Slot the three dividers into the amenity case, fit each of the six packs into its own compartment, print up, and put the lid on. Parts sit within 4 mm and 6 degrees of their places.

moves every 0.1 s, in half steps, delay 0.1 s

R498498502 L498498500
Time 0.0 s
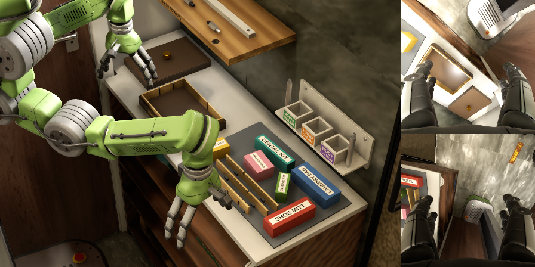C543 R490780484501600500430500429126t518426647i518574647m482574647r482426647e422740515 L439787622502600497404502530126t518574647i518426647m482426647r482574647e364747617

B499496502
B496485508
B492471516
R498502489 L498498491 B489459522
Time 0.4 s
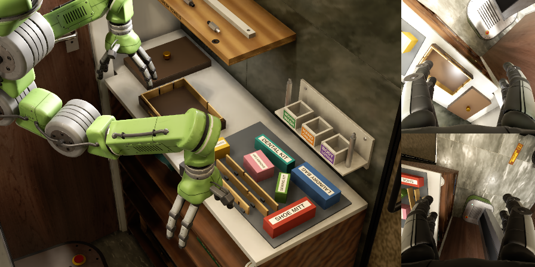C543 R492779484501600499432500427126t518426647i518574647m482574647r482426647e424740510 L438787620502600496404503527126t518574647i518426647m482426647r482574647e364747611

B488455524
B488456523
B490465519
B494478512
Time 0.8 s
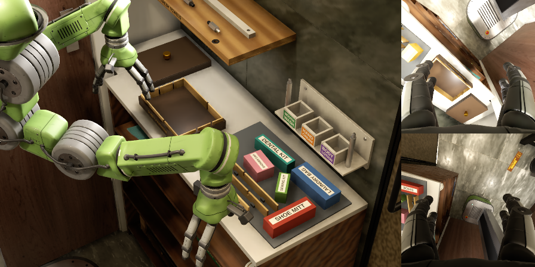C543 R499780471500600501436501423126t518426647i518574647m482574647r482426647e429740499 L437787604502600498402502522126t518574647i518426647m482426647r482574647e364747596

hold
hold
hold
hold
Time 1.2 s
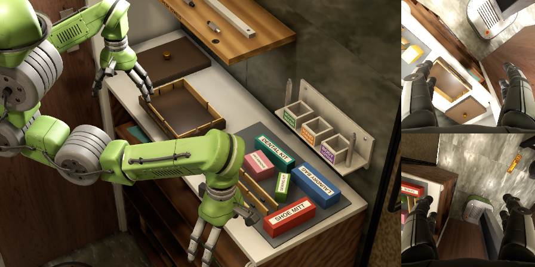C543 R501779472501600500437500422126t518426647i518574647m482574647r482426647e431740495 L437787604502600497402502520126t518574647i518426647m482426647r482574647e364747591

hold
hold
hold
hold
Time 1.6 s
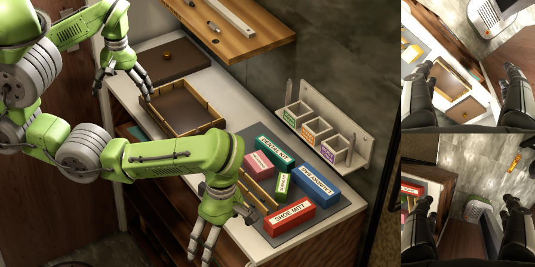C543 R501780471500600500437500422126t518426647i518574647m482574647r482426647e431740495 L437787603502600497402502520126t518574647i518426647m482426647r482574647e364747591

hold
hold
hold
R498504498 L498504498
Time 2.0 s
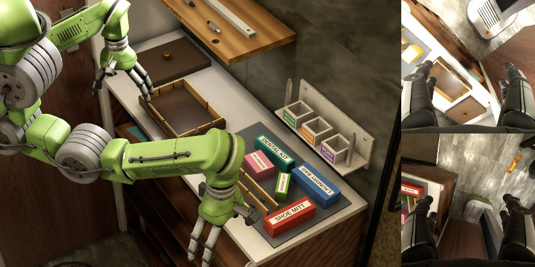C543 R501779471500600500437500422126t518426647i518574647m482574647r482426647e431740495 L437787604502600497402502520126t518574647i518426647m482426647r482574647e364747591

R499516496e500516500 L499514496e500516500
R498530498e500530500 L498528498e500530500
R498542502e500542500 L498542500e500540500
R498548502e500548500 L498550502e500548500
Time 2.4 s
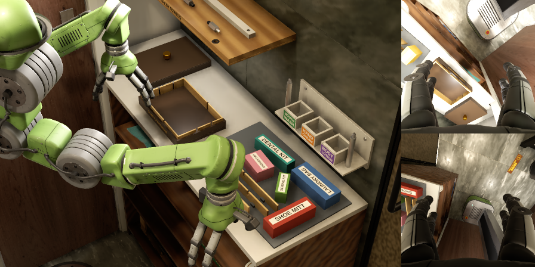C543 R501784471500600500437500422126t518426647i518574647m482574647r482426647e431743495 L437791603502600497402502520126t518574647i518426647m482426647r482574647e364750591

R496548501e500548500 L496550501e498550500
R496546501e500548500 L496548501e500548500
R496544499e500546500 L498546502e500546500
R498544500e500546500 L498544502e500546500
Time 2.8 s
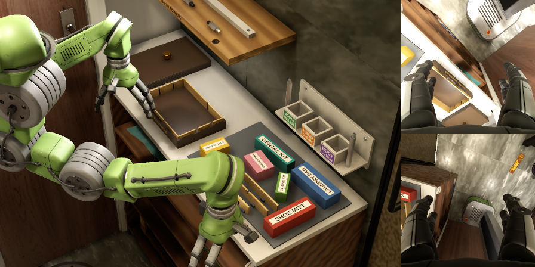C543 R501795471500600500437500422126t518426647i518574647m482574647r482426647e431753495 L437802603502600497402502520126t518574647i518426647m482426647r482574647e364760591

R498542500e502544500 L498542500e500544500
R498540502e500542500 L498540500e500542500
R498538502e500540500 L498540502e500540500
R498540500e500542500 L498540502e500542500
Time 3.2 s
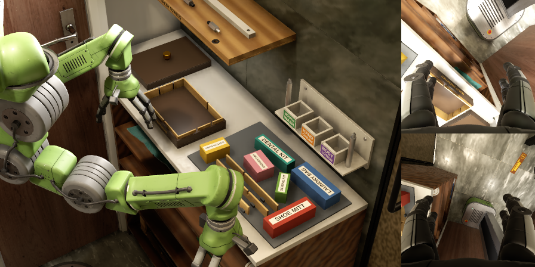C543 R501804471500600500437500422126t518426647i518574647m482574647r482426647e431763495 L437811603502600497402502520126t518574647i518426647m482426647r482574647e364770591

R498540500e500542500 L496540499e500542500
R496538499e500542500 L496540499e500542500
R496538499e500540500 L498540500e500542500
R498534500e500536500 L498534502e502538500
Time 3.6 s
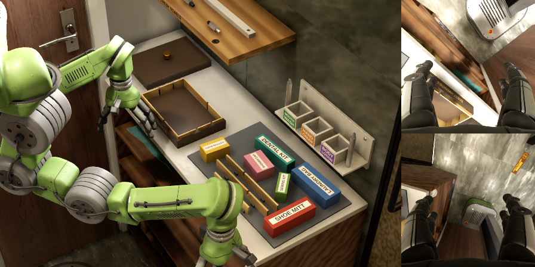C543 R501813471500600500437500422126t518426647i518574647m482574647r482426647e431772495 L437820603502600497402502520126t518574647i518426647m482426647r482574647e364779591

R498522502e502528498 L498522502e502528502
Re502516498 L498510500e502514500
hold
hold
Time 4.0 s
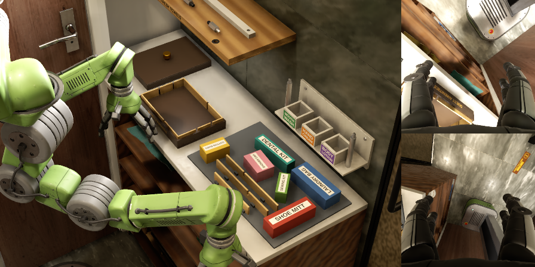C543 R501817471500600500437500422126t518426647i518574647m482574647r482426647e431778495 L437824603502600497402502520126t518574647i518426647m482426647r482574647e364785591

hold
hold
R498496502t500503500i500498500m500498500r500502500 L495502503500500498500
R498492502t500508500i500492500m500492500r500508500 L490506508503500496500
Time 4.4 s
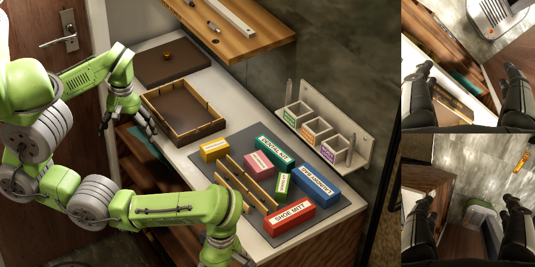C543 R501817471500600500437500422126t518426647i518574647m482574647r482426647e431778495 L437824603502600497402502520126t518574647i518426647m482426647r482574647e364785591

R498490508501500496500t500512500i500488500m500488500r500512500 L478516518506500493500
R498490518502502492500t500510500i500489500m500489500r500511500 L465528530509500487500
R500492531502504488500t500508500i500489500m500489500r500511500 L453540541514500480500
R502492541501504484500t500506500i500489500m500489500r500511500 L445552552517500477500
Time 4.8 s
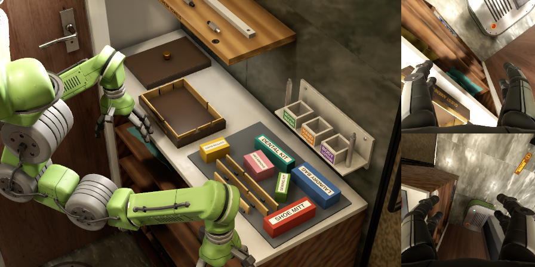C543 R502815473504600501436503423106t518439647i518561647m482561647r482439647e430778496 L433829608509600502403508521126t518574647i518426647m482426647r482574647e358788590

R503494546502504480500t500505500i500489500m500489500r500511500 L440560555519498475500
R505494548504504478500t500505500i500489500m500489500r500511500 L442562554519498477500
R504494550504504480500t500507500i500489500m500489500r500511500 L450554545517500479500
R505494548504506482500t500508500i500489500m500489500r500511500 L462544535513500484500
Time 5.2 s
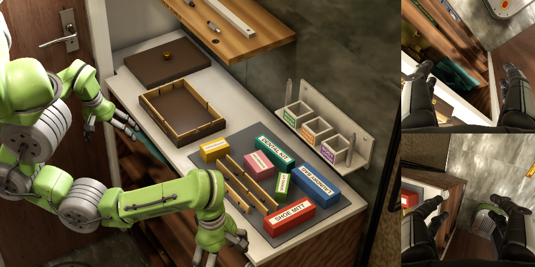C543 R503814485520598502435515425083t518447647i518546647m482546647r482454647e424786500 L421842621527595515405524522126t518574647i518426647m482426647r482574647e335796578

R506496548504506482500t500509500i500489500m500489500r500511500 L475530523508498489500
R506496548503504484500t500509500i500488500m500488500r500512500 L487516514505500495500
R506496550505504487500t500509500i500488500m500488500r500512500 Le497532493
R506496550505504487500t500508500i500487500m500487500r500513500
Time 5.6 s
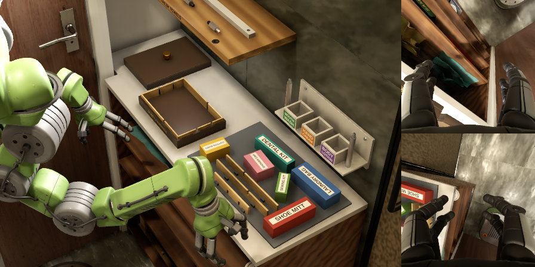C543 R505813493530595503435523428062t518457647i518534647m482534647r482466647e420790501 L417846624532593519407527523126t518574647i518426647m482426647r482574647e331796574

R506496550504504489500t500511500i500487500m500487500r500513500 Le502528500
R505498548504504491500t500512499i500487499m500487499r500513499e495506503 Le502524500
R506498548504504493500t500513499i500488499m500488499r500512499e493510507 Le504518503
R506498548504504493500t500513500i500494500m500494500r500506500
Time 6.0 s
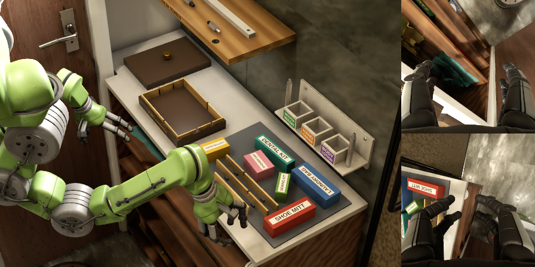C543 R507812504537593504434529431033t518470647i518519647m482519647r482481647e418793503 L417847624532593519407527523126t518574647i518426647m482426647r482574647e332799574

R506496548503504495500t500512500i500495500m500495500r500505500
R506498548502504498500t500511500
R508500549502506500500t500506497i500487495m500487495r500513495
R508500549t500501500i500499500m500499500r500501500
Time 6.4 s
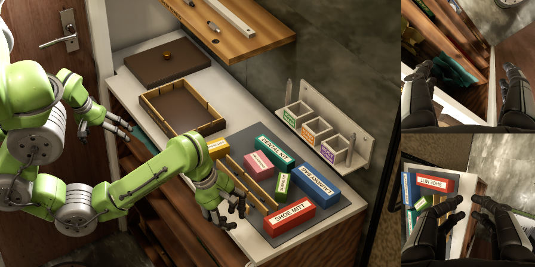C543 R509812514540592504433532433012t518485646i518513647m482513647r482487647e418795505 L417846624532593519407527523126t518574647i518426647m482426647r482574647e332800574

R508500549502504502500t500503499i500496498m500496498r500504498
R506500550503504507500t500513495i500486493m500486493r500514493
R506500548502504509500t500501501i500504501m500504501r500496501
R508500549500504508500t500502500i500496499m500495499r500505499
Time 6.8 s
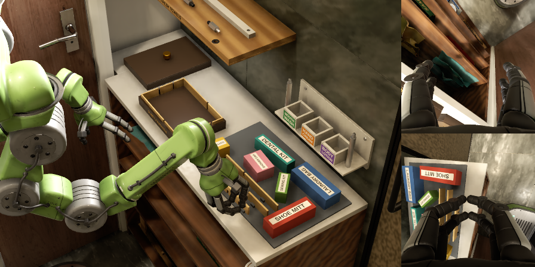C543 R511812526536593504429530436000t518491644i518504643m482506644r482494644e424793508 L417846624532593519407527523126t518574647i518426647m482426647r482574647e332800574

R508502549500504510500t500496503i500508504m500506503r500494503
R508502549502504513500m500505502r500495502
R508502549501506515500
R508502549501506516500t500499500
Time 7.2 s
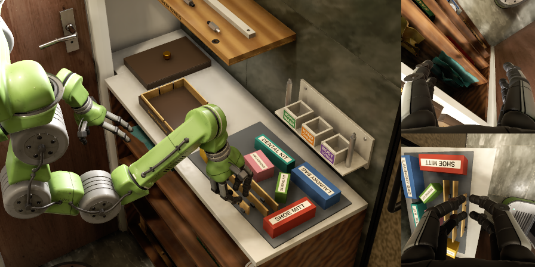C543 R513813535529596503425525438007t518488647i518511646m482511646r482489646e430791511 L417846624532593519407527523126t518574647i518426647m482426647r482574647e332800574

R508504549501504516500
R508504549498504518500i500501500
R508504549498504518500
R509502547500504518500
